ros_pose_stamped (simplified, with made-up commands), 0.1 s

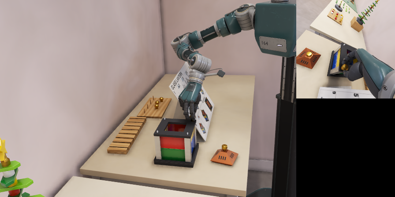R 494 -49 159, 0 0 -100, 92 39 0, 14, tips 5 34 123, 24 61 124, 7 65 126, -10 42 56, -22 42 51. Base. Camera 1223 891 714, -45 -81 -36, -85 51 -9
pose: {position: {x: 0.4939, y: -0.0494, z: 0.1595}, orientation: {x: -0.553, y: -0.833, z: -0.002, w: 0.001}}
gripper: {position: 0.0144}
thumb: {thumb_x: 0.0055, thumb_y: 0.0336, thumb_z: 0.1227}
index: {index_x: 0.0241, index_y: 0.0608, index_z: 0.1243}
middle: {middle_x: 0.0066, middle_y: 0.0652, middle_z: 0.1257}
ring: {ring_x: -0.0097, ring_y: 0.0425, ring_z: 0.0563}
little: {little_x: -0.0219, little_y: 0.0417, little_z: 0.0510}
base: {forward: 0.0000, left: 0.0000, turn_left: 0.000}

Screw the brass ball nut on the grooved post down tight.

pose: {position: {x: 0.4953, y: -0.0486, z: 0.1609}, orientation: {x: -0.643, y: -0.766, z: -0.002, w: 0.002}}
gripper: {position: 0.0002}
thumb: {thumb_x: 0.0126, thumb_y: 0.0629, thumb_z: 0.1104}
index: {index_x: 0.0214, index_y: 0.0486, index_z: 0.1197}
middle: {middle_x: 0.0055, middle_y: 0.0484, middle_z: 0.1184}
ring: {ring_x: -0.0099, ring_y: 0.0423, ring_z: 0.0569}
little: {little_x: -0.0217, little_y: 0.0421, little_z: 0.0510}
base: {forward: 0.0000, left: -0.0001, turn_left: 0.000}
